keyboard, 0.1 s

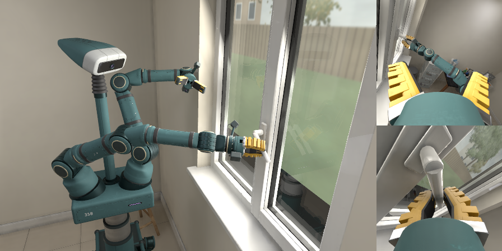R 262 427 832, 98 5 -17, -5 -83 -56, 14. L 15 279 1167, 13 7 -99, -92 -36 -14, 87. Camera 1807, 0 38 93, 100 0 0

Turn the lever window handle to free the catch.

R> r5 s2 k4 e1 l1 x8
